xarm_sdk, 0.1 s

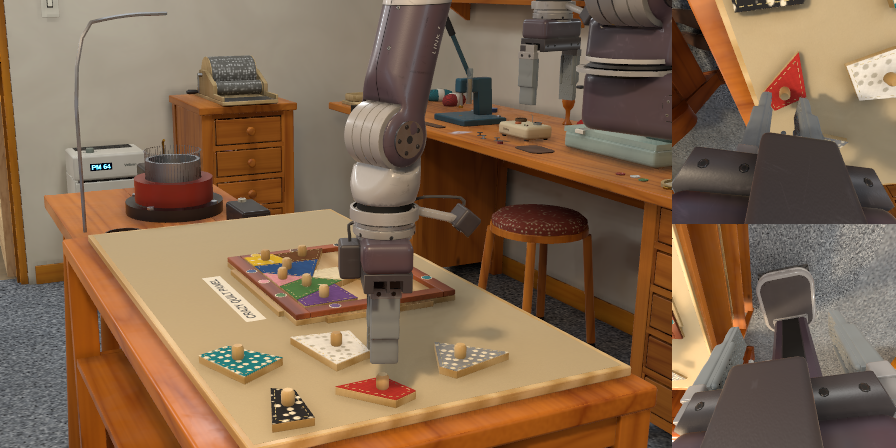R 349 -27 1103, 0 0 -100, 0 -100 0, 94. L 67 599 912, 0 0 -100, 80 -60 0, 28. Base. Camera -590 1209 1281, 74 -62 -26, -64 -77 0
right.set_servo_cartesian([348.6, -27.0, 1103.2, 179.9, 0.1, 0.0])
right.set_gripper_position(850)
left.set_servo_cartesian([67.1, 599.3, 912.2, 179.9, 0.1, 53.4])
left.set_gripper_position(251)
base.move(0.0, 0.0, 0.0)

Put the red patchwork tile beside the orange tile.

right.set_servo_cartesian([348.3, -26.6, 1103.2, 179.9, 0.1, 0.0])
left.set_servo_cartesian([67.6, 597.5, 891.1, 179.8, 0.1, 53.4])
